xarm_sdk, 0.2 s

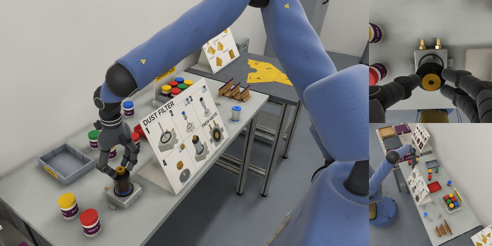R 653 148 138, -1 0 -100, 7 -100 0, 34, tips 0 -29 177, 15 28 178, -15 28 178. Base. Camera 46 486 774, 56 -60 -56, -73 -69 1
arm.set_servo_cartesian([653.2, 148.2, 138.0, -179.8, 0.4, 4.0])
arm.set_gripper_position(190)
arm.move_thumb(0.0, -28.8, 176.6)
arm.move_index(15.2, 27.5, 177.6)
arm.move_middle(-15.2, 27.9, 178.1)
base.move(0.0, 0.0, 0.0)

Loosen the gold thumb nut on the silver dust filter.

arm.set_servo_cartesian([653.5, 148.1, 137.9, -180.2, 0.5, -21.5])
arm.move_thumb(0.0, -27.9, 176.6)
arm.move_middle(-15.2, 28.6, 178.0)
base.move(-0.2, 0.0, 0.0)
